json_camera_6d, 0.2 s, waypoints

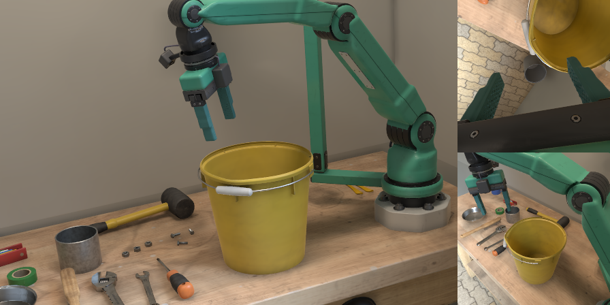R -17 -55 1436, 26 87 41, 39 -48 78, 80. Camera 748, -9 -94 -32
{"arm": {"position": [-0.017, -0.055, 1.436], "rotation": [-0.882, 0.043, 0.469, 0.392, -0.483, 0.783], "gripper": 0.080}}

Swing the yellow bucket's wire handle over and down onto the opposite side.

{"done": true}
